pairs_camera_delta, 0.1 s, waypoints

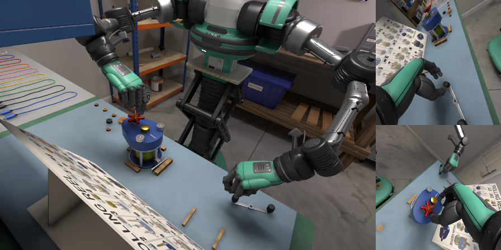R -165 -53 573, -9 79 60, 89 34 -31, 26, tips 15 19 124, 15 77 126, 6 44 74, -10 40 66, -22 39 60. L 145 179 528, -15 78 61, 96 26 -10, 31, tips 15 -24 124, 24 -70 126, 6 -70 125, -10 -40 66, -22 -39 59. Base. Camera 525, 12 -79 -60

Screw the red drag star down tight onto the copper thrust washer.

R: position x=+0 y=+2 z=+2 rotation rx=+0.3 ry=-2.0 rz=-1.5 grip=-4 thumb thumb_x=+0 thumb_y=+3 thumb_z=-1 index index_x=+0 index_y=-6 index_z=-1 middle middle_x=+0 middle_y=+0 middle_z=-1 ring ring_x=+0 ring_y=+0 ring_z=-1 little little_x=+1 little_y=+0 little_z=-1 | L: position x=+0 y=+1 z=+0 grip=+1 thumb thumb_x=+0 thumb_y=+0 thumb_z=+0 index index_x=+0 index_y=+0 index_z=+0 middle middle_x=+0 middle_y=+0 middle_z=+0 ring ring_x=+0 ring_y=+0 ring_z=+0 little little_x=+0 little_y=+0 little_z=+0 | base forward=+0 left=+0 turn_left=+0.0
